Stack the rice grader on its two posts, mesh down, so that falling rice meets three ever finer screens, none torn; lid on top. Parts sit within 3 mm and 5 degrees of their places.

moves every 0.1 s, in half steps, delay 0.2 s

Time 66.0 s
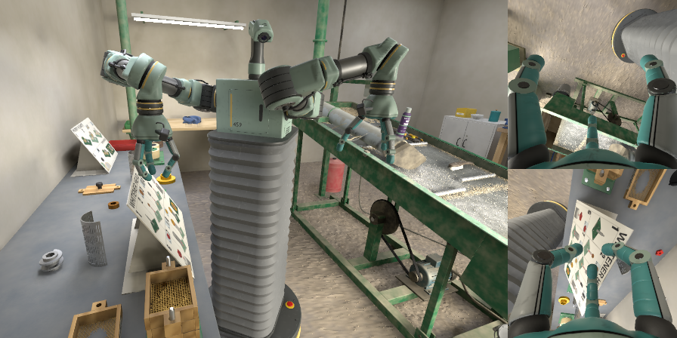C519 R440563418499600499401499489034t500475647i521512646m478512647e398501473 L584549435500600499406500533142t500582647i571459647m429459647e517510426

B468472469
B457466461
B449462455
B445461451
B447460454
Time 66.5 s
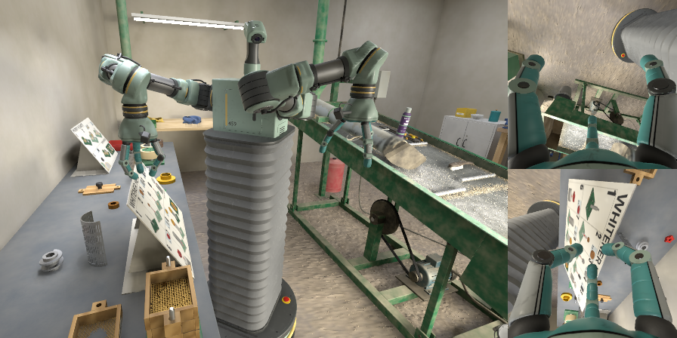C519 R423567431500600502400500497034t500475647i522512646m478512647e388502497 L568551436500600501408500540142t500582647i571459647m429459647e502509441

B453464459
B462470465
B473477473
B484485484
hold
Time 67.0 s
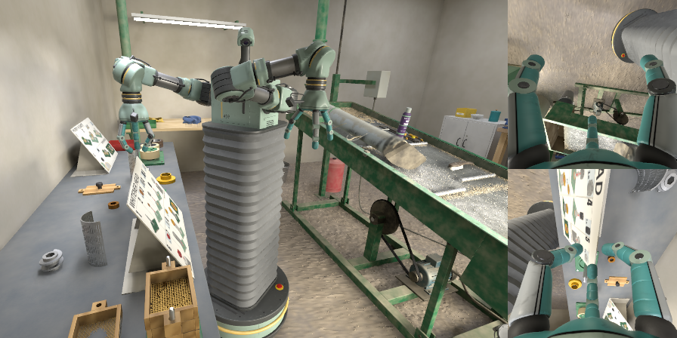C519 R401564480500600500401500512034t500475647i522512646m478512647e377502543 L545549463500600500416500554142t500582647i571459647m429459647e480511471

hold
hold
hold
hold
hold
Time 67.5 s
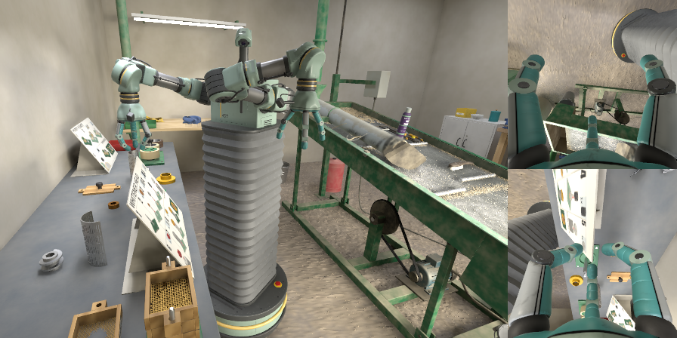C519 R397565485500600500401500515034t500475647i522512646m478512647e375502552 L541550465500600500417500556142t500582647i571459647m429459647e476511477

hold
hold
hold
hold
hold
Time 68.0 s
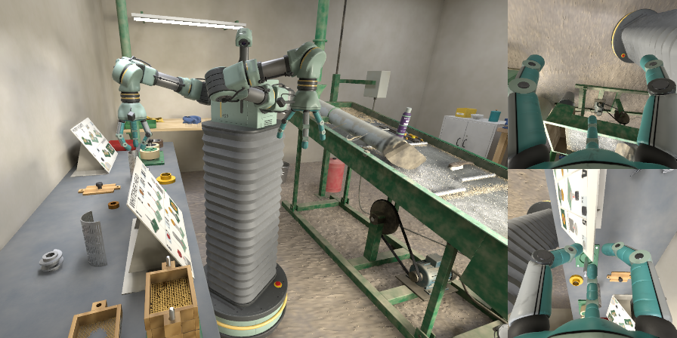C519 R397565486500600500401500515034t500475647i522512646m478512647e374502553 L541549466500600500417500556142t500582647i571459647m429459647e476510477

hold
R484496521500502500500t500498500i502501500m498501500
R464496538500504500500t500493500i506504500m494504500
R434498563500508500500
R416498582500512500500
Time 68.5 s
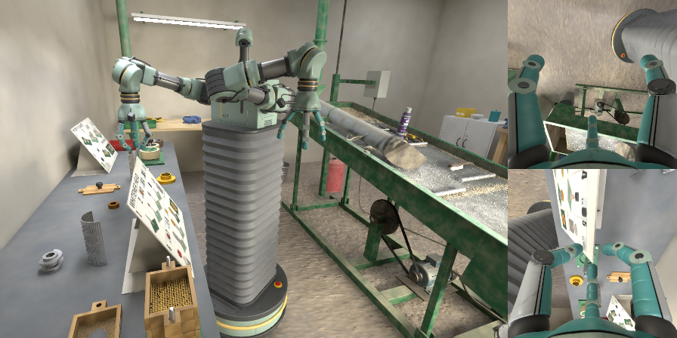C519 R397565486500600500401500515034t500475647i522513646m478513647e374502553 L541550465500600500417500556142t500582647i571459647m429459647e476510477

R401498593500514500500i502501500m498501500
R397498600500514500500
R395498601500514500500
R397498600500514500500
R397496600500514500500
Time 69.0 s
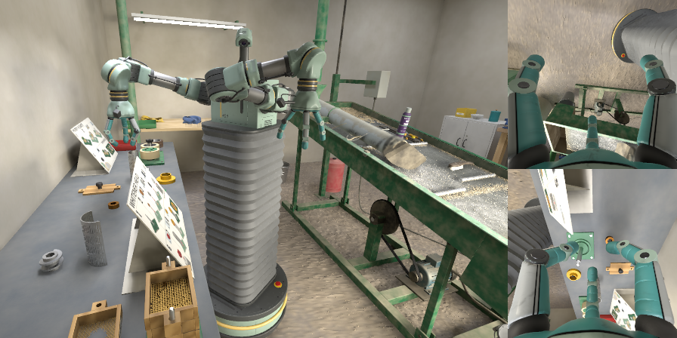C519 R380565501500600500403500523048t500468647i527516646m472516647e363502570 L541549465500600500417500556142t500582647i571459647m429459647e476510477

R396496597500514500500
R397496600500514500500
R397498600500514500500
R397498600500514500500
R396498597502514501500
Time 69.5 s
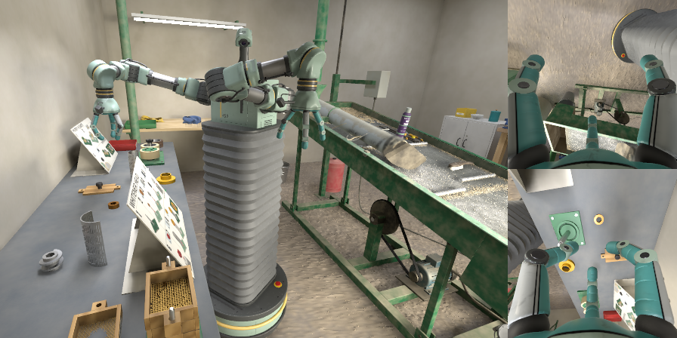C519 R357565522500600500405500533048t500468647i527516646m472516647e355503593 L541549465500600500417500556142t500582647i571459647m429459647e476510477

R398496598502514501500
R398496598502514501500
R398502598500514500500
R400512595502514501500
R409534587502512501500
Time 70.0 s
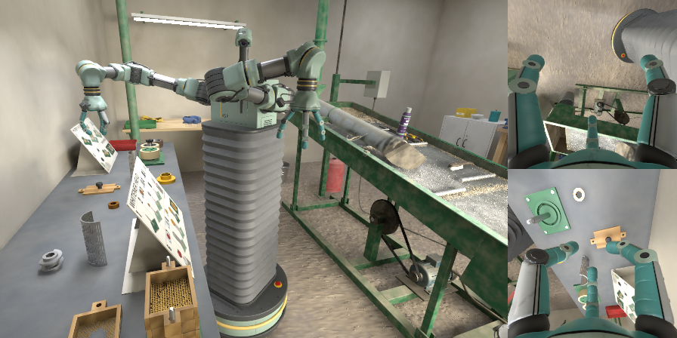C519 R334565542500600500409501542048t500468647i527516646m472516647e353506611 L540549465500600500417500556142t500582647i571459647m429459647e476510477

R422560576502510501500
R443588555499508502500
R465608536499506502500
R487618518
R497624508
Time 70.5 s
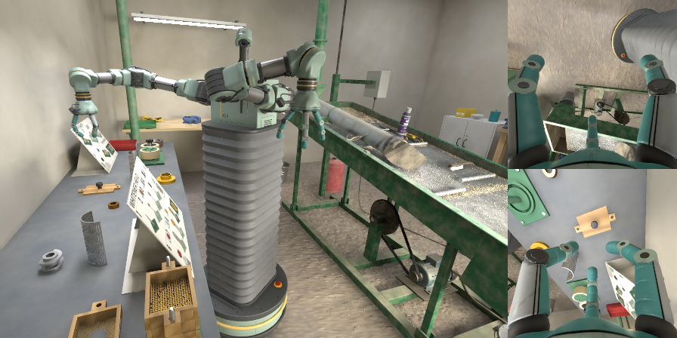C519 R314574559501600500413501550048t500468647i527516646m472516647e353512619 L540549466500600500417500556142t500582647i571459647m429459647e476510477

R503626502
R504624501
R504622501
R504618501
R504600501
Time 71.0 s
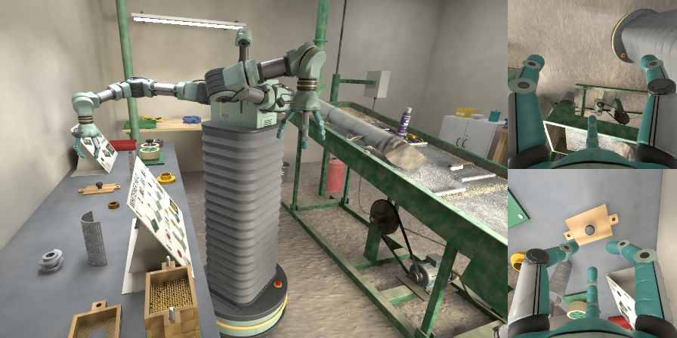C519 R312601561500600500414500551048t500468647i527516646m472516647e351524618 L540549465500600500417500556142t500582647i571459647m429459647e476510477

R504574501
R504540501
R503516500
hold
hold
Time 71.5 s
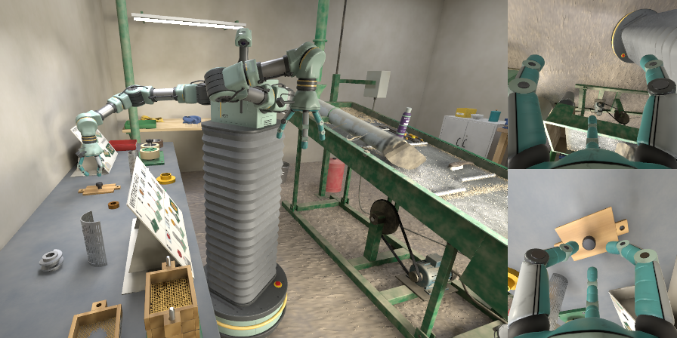C519 R312621561500600500414500551048t500468647i527516646m472516647e351533614 L540549465500600500417500556142t500582647i571459647m429459647e476510477

hold
hold
hold
R504494501
R506494499
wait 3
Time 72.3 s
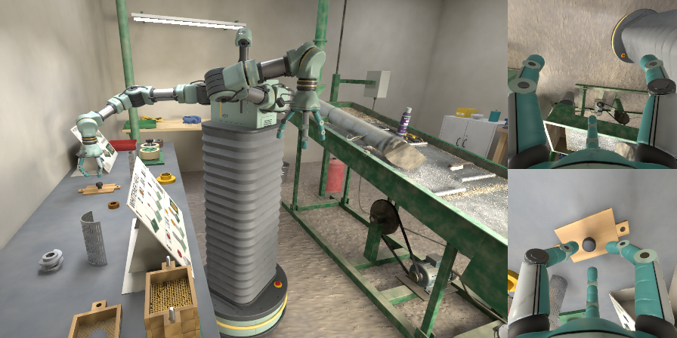C519 R312622561500600500414500551048t500468647i527516646m472516647e351533613 L540549465500600500417500556142t500582647i571459647m429459647e476510477

R510514507t500503499i498499499m503499499
R514532511502500501500t500508497i491494497m510494497
R515548514t500503499i497498499m503498499
R513552510t500508498i490494497m509494497
R506550505t500498502i503502502m497502502
R506544502t500500502i500500502m500500502
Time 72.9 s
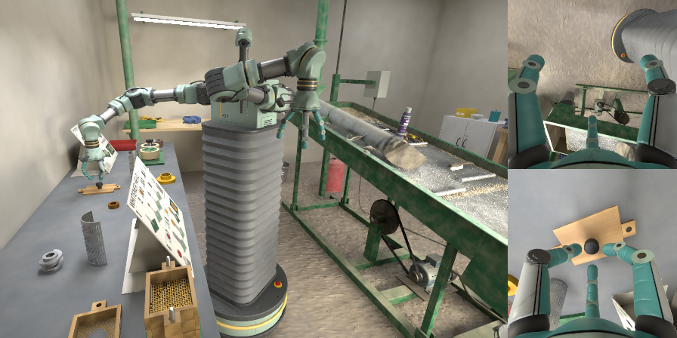C519 R313627563500600500414500551036t500473645i522513645m478513645e351535614 L540549465500600500417500556142t500582647i571459647m429459647e476510477

R504530501t500501501i500500502m500500502
R503514502500500500500t500504500m503498501
Rt500505500i496498500m504498500
Rt500504500i496498500m504498500
Rt500504500i496498500m505497500
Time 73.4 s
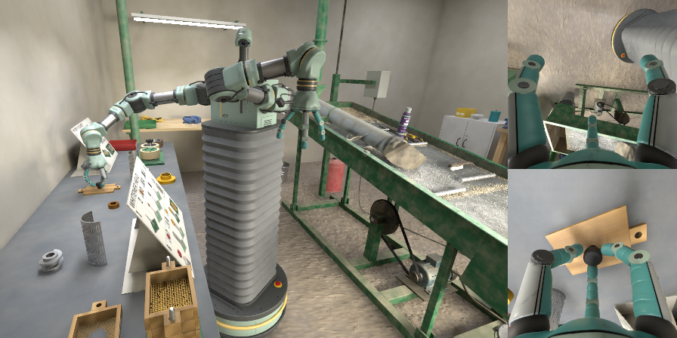C519 R314635563500600500414500551031t500476646i520512646m480512647e352540611 L540549465500600500417500556142t500582647i571459647m429459647e476510477

Rt500505500i496498500m502499500
Rt500504498i494497497m506496497
Rt500514493i482490490m519489489
Rt500522487i472483480m529483479
Rt500525485i469482477m532482476
Rt500524486m531483477
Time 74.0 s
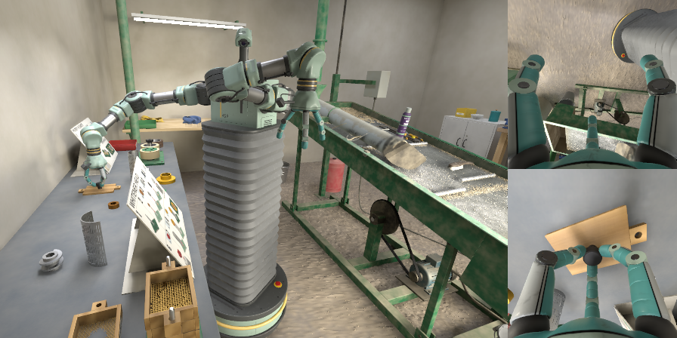C519 R314635563500600500414500551023t500481646i517510646m483510646e352540611 L540549465500600500417500556142t500582647i571459647m429459647e476510477

Ri470483478m530483478
Rt500523487
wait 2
R503474500
R504450501
R503414500
R504388501e496444522
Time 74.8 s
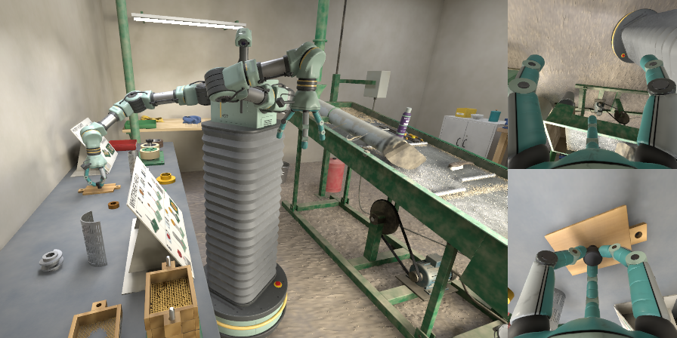C519 R314634563500600500414500551022t500482645i517510646m483509646e352540611 L540549465500600500417500556142t500582647i571459647m429459647e476510477

R504368501e496436522
R503360502e502436524
R504358501e501440516
R503358500
R504360498501498498500
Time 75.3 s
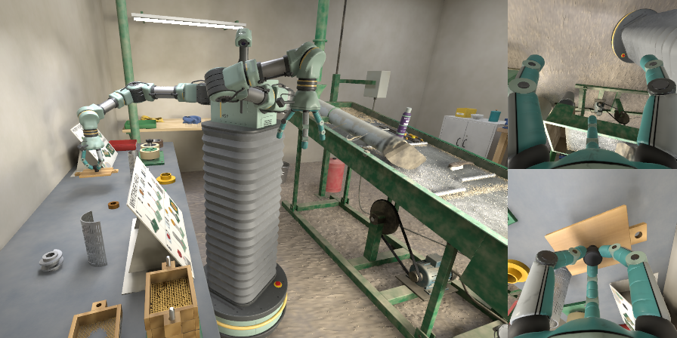C519 R314610563500600500414500551022t500482645i517510646m483509646e351528618 L541549465500600500417500556142t500582647i571459647m429459647e476510477

R507360498501496498500
R513360490500490500500
R520362480500482500500
R531368466500468500500
R542378451502454501500
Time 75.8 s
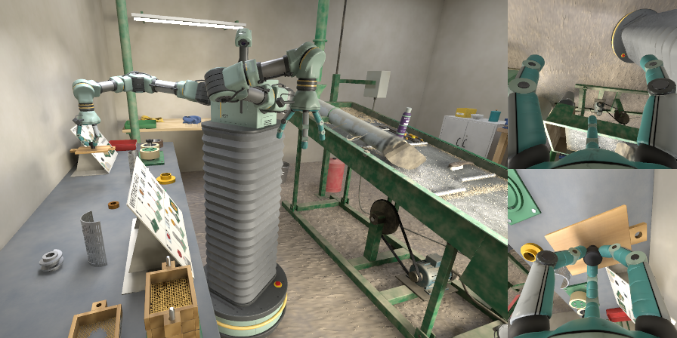C519 R314581562500600500412500548022t500482645i517510646m483509646e352517622 L540549465500600500417500556142t500582647i571459647m429459647e476510477

R555396434502438501500
R562416422502428501500i470482478m531484478
R566440417500422500500
R565462421500424500500
R554478435500438500500
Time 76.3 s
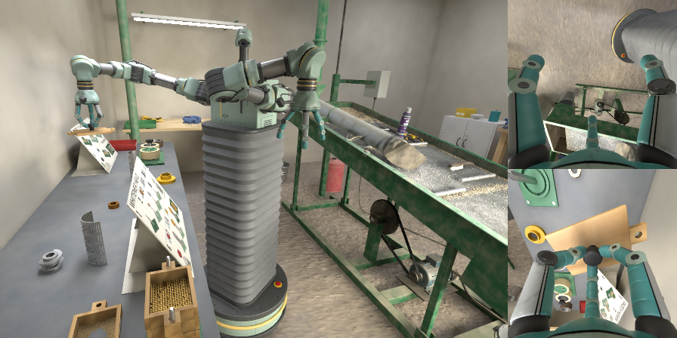C519 R324559550499600500401499511022t500482645i517510646m484510646e354505616 L541549465500600500417500556142t500582647i571459647m429459647e476510477

R543488453500454500500
R525494474500474500500
hold
hold
hold
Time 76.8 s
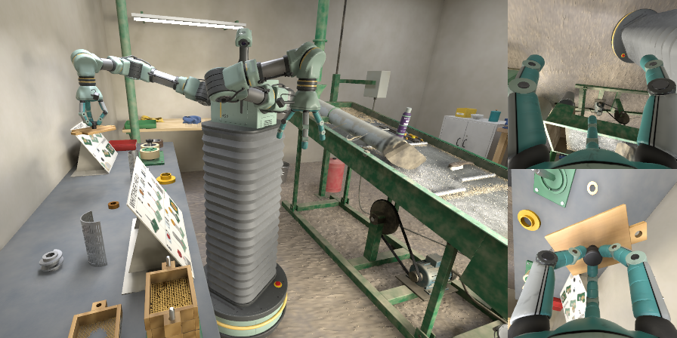C519 R333555539499600501404499473022t500482645i517510646m484510646e355500606 L540549465500600500417500556142t500582647i571459647m429459647e476510477

hold
R504496501
B501502503
B506507511
B513515522
B520523535
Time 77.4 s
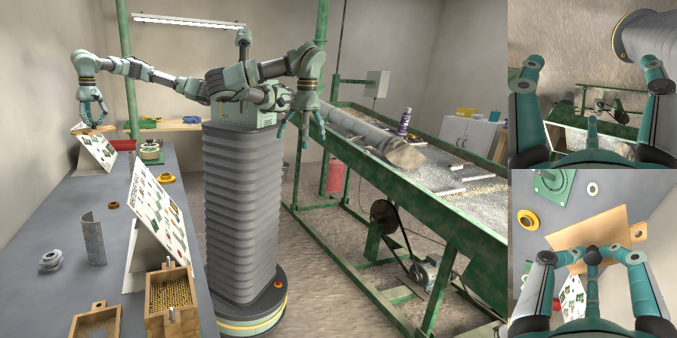C519 R333555538499600500404500472022t500482645i517510646m484510646e355500606 L541549466500600500417500556142t500582647i571459647m429459647e476510477

B526532547
B531539558
B536546567
B539551574
B542555579
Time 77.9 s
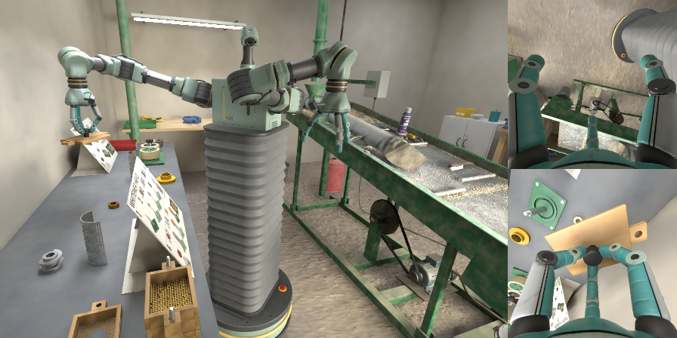C519 R348556496500600500409500458022t500482645i517510646m484510646e359500571 L564550456500600500410500543142t500582647i571459647m429459647e496511460

B543557582
B543558584
B543558584
B542556581
B540552576
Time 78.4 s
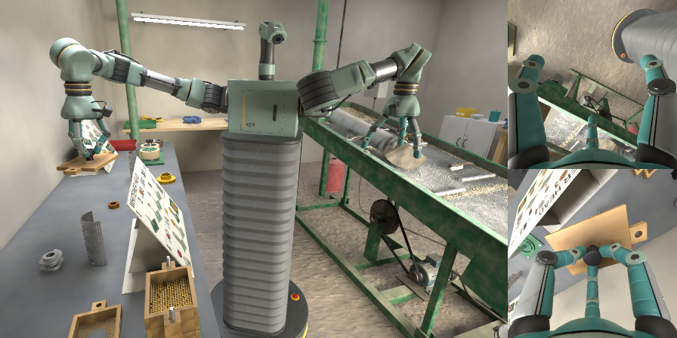C519 R393556427499600500424500435022t500482645i517510646m484510646e381500505 L612549449500600500401500516142t500582647i571459647m429459647e543510434

B537547570
B533542562
B528535552
B521527540
Ri469483477 B515518528
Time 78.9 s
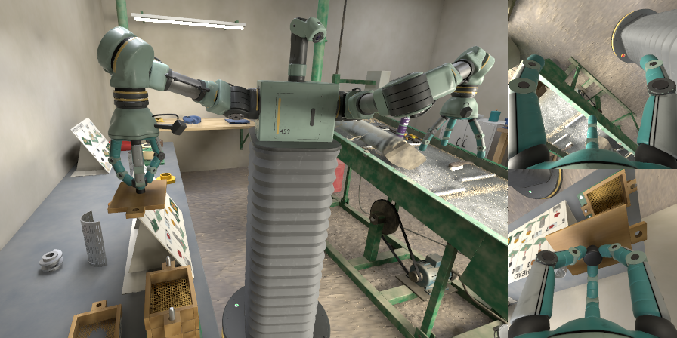C519 R447555379499600500443499418022t500482645i517510646m484510646e417500449 L654550453500600500400500491142t500582647i571459647m429459647e592510422

B509510516
hold
hold
hold
hold
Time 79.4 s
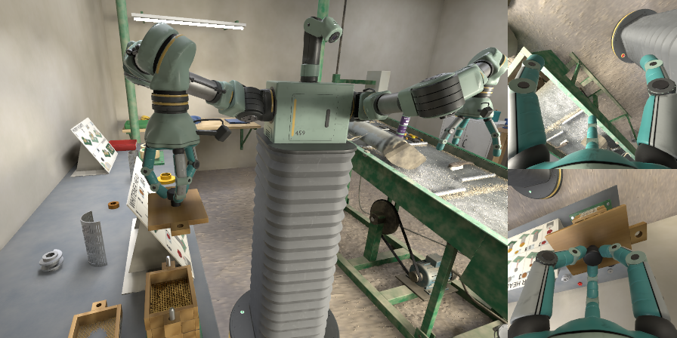C519 R464555368499600500449499414022t500482645i517510646m484510646e433500432 L665550457500600500401500484142t500582647i571459647m429459647e609510421

hold
hold
hold
hold
hold
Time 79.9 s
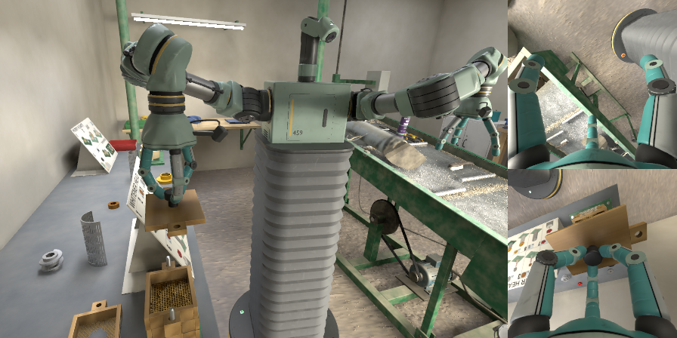C519 R464555368499600500449499414022t500482645i517510646m484510646e433500432 L665550457500600500401500484142t500582647i571459647m429459647e609510421

hold
hold
hold
R500514503
R499536502
